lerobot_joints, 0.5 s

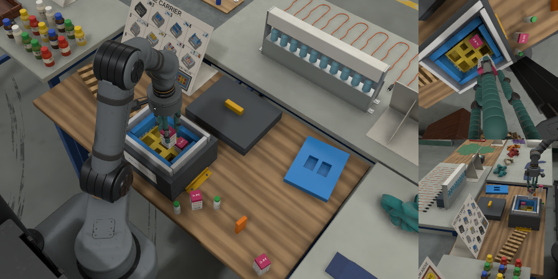R joints -44 26 21 119 -12 46 -4, 470 206 236, 0 0 -100, 16 -99 0, 42. Torso joints 815. Base. Camera -87 -429 1345, 45 38 -81, 66 -75 2
{"j1.pos": -44.1, "j2.pos": 26.2, "j3.pos": 21.0, "j4.pos": 119.1, "j5.pos": -11.8, "j6.pos": 46.4, "j7.pos": -3.8, "grip.pos": 33, "t1.pos": 814.6, "forward.pos": 0.0, "left.pos": 0.0, "turn_left.pos": 0.0}

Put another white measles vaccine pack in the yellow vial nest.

{"j1.pos": -45.4, "j2.pos": 27.8, "j3.pos": 30.4, "j4.pos": 122.3, "j5.pos": -8.5, "j6.pos": 31.4, "j7.pos": 0.2, "grip.pos": 31, "t1.pos": 814.6, "forward.pos": 0.0, "left.pos": -0.1, "turn_left.pos": 0.0}
